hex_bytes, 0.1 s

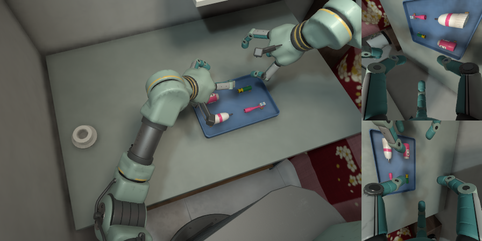R 226 578 461, -32 88 35, 16 -32 94, 73, tips 0 -45 146, 38 22 146, -38 22 146. L 115 636 416, 53 65 55, -40 76 -51, 73, tips 0 45 147, 39 -22 146, -39 -22 146. Camera 1616, 3 91 42, 100 -4 0

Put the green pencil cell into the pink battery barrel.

7ED7EF83E80C7DC7CC7B180080080080080080080080080081080283B7E783B8DD7B8800800800800800800800800800
